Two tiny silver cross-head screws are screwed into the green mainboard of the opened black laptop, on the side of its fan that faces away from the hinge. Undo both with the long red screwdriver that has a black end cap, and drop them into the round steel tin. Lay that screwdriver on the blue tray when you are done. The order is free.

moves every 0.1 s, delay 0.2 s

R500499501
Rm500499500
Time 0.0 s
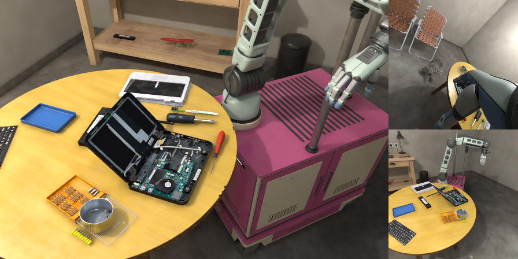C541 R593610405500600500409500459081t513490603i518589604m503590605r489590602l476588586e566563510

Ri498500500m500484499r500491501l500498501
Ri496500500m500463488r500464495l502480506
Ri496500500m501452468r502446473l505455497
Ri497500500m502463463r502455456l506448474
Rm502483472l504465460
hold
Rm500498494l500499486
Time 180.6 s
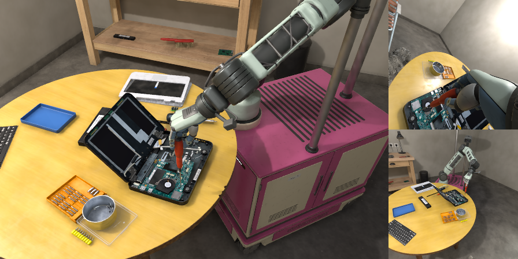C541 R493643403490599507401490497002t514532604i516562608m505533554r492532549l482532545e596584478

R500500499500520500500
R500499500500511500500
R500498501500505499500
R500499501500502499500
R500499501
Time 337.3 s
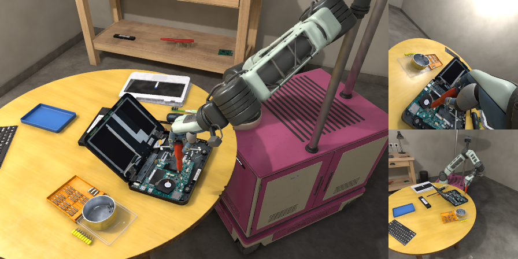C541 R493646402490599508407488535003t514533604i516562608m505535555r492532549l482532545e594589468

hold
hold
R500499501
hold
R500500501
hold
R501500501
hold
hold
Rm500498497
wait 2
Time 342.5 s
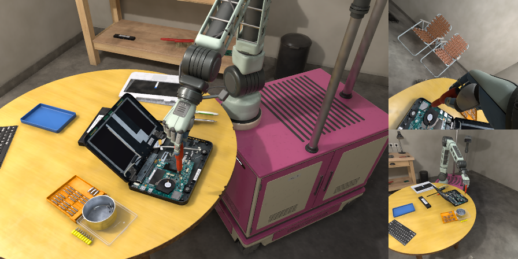C541 R492647404492599492458489410003t515533604i516562608m506534554r492532549l482532545e552561517

R499500500500476499500
R499501500500476499500m498498498
R499501500500477500500m498498497
R499501499500477500500m498498497
R499501499500477499500m499498497
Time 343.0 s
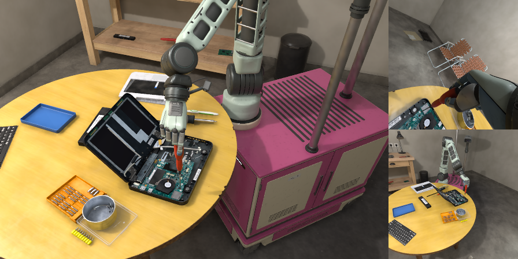C541 R491647405496599489499489401003t515533604i516562608m504534555r492532549l482532545e548562514

R498501499500476499500m500499498
R499501499500476500500m502499499
R499501499501476500500
R499501499501477499500
R499501498500477499500
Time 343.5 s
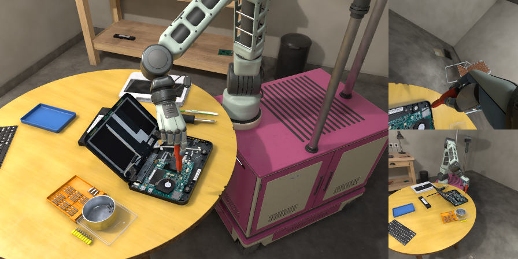C541 R490647404501599488541488410002t515533604i516562608m504532552r492532549l482532545e545564503

R500501498500477500500m499503503
R500501498501477500500m499503502
R500501499501479500500m499503502
R499501499501482500500m499502502
R500501499501487499500m500501502
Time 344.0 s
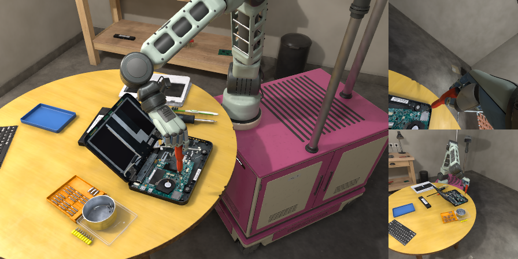C541 R490647403506599489575488435003t515533604i516562608m504535553r492532549l482532545e540569489

R501501500501492500500m501499502
hold
R501501501501499500500m501497499
Rm500497498
hold
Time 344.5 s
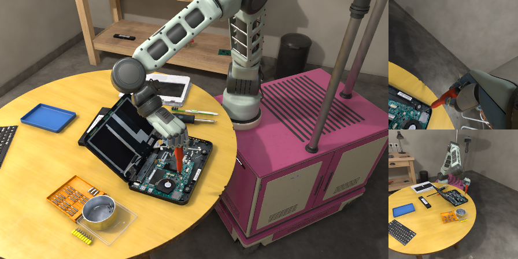C541 R490646403508599491585488448003t514533604i516562608m505535555r492532549l482532545e538573483

Rm500498497
R501498500m499500497
R501495500m499501498
R501492501e505501497
R501490501500501500500e507500497
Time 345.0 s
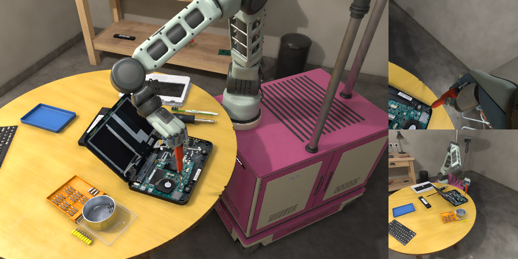C541 R490646402508599491585489449002t515533604i516562608m504532552r492532549l482532545e538573483

R501491501500507500500m501501502e511498501
R501491503500515500500m501501504e515494509
R503487504500530500500
R503484504500543500500m501501504
R504483504500549500500
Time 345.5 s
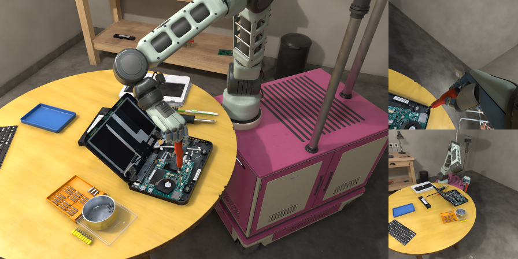C541 R490642403507599490575489435003t514533604i516562608m505534554r492532549l482532545e542572484

R504485504500549501500m500500501e513481564
R504489503500541501500
R503492502500532501500
R504494500500529501500
R503494500499527501500
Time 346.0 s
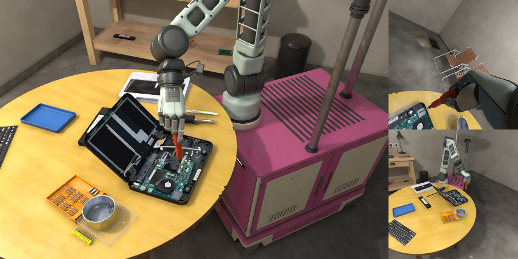C541 R491635404498599489504489401003t514533604i516562608m505534556r492532549l482532545e551562511

R503495500499525500500
R503497499500523500500
R503498499500523500500
R503498499500524500500
R502499499500527500500
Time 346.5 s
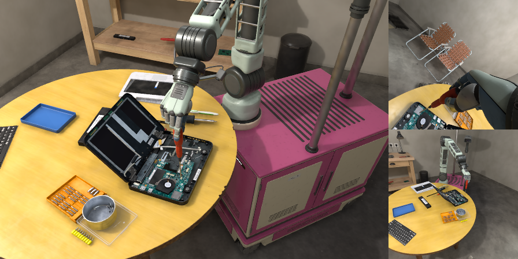C541 R492634404493599492459489409003t514533604i516562608m505534556r492532549l482532545e550561522

R502500498500531501500
R502501498500534501500e546507465
R503504497500540500500e565515448
R503507497500545500500e570526434
R501510496500548501500e562536426
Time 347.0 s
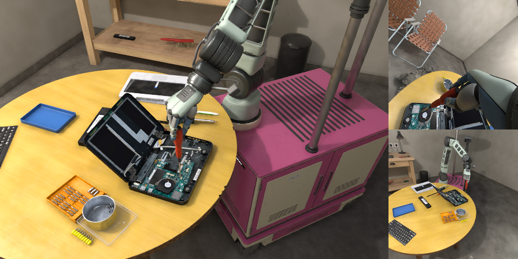C541 R493634404489599497417489445003t514533604i516562608m505534556r492532549l482532545e561562514

R500512496501549500500e545543425
R501514496501546500500e529544429
R500513497500540500500e517543438
R500510498500532500500e509537451
R500507499500522500500
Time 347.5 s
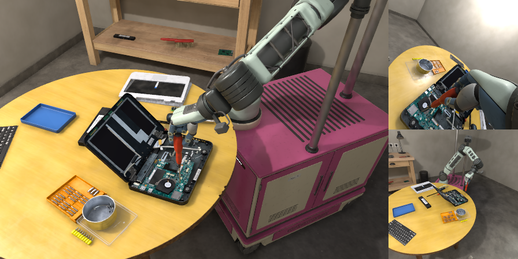C541 R493640402490599507405488528003t514533604i516562608m505534556r492532549l482532545e589580478

R499503500500513500500
R499501500500507500500
hold
hold
hold
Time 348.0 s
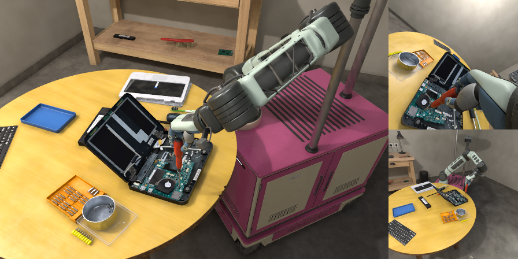C541 R493643401492599509418488556003t514533604i516562608m505534556r492532549l482532545e591593461

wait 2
R501499502500496500500
R501498502500491500500
R502498503500482499500
R501498504500476499500
R501498504499480500500e499479528
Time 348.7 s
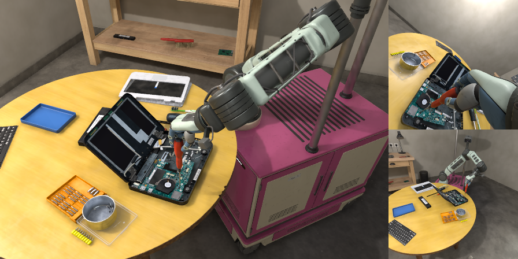C541 R493643401492599509414488550003t514533604i516562608m505534556r492532549l482532545e591591463

R501498502499486500500e497485520
Re498493509
R501499501
R500499501500500501500
hold
